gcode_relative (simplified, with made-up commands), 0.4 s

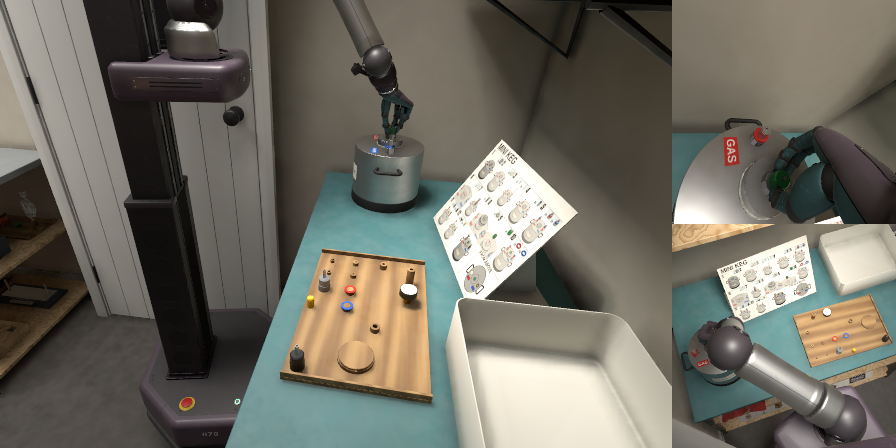R 567 203 1022, -1 0 -100, 78 62 0, 21, tips 14 27 124, 23 64 125, 6 63 125, -10 43 56, -22 42 50. Base. Camera 285 -992 1394, 9 85 -51, 100 -8 4

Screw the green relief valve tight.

G91 G1 X-0.2 Y-1.3 Z-0.3 A-0.4 B0.0 C42.3 S28.2
M100 (thumb) 0.4 -2.3 -0.1
M100 (index) 0.2 1.5 0.2
M100 (middle) 0.0 2.8 0.3
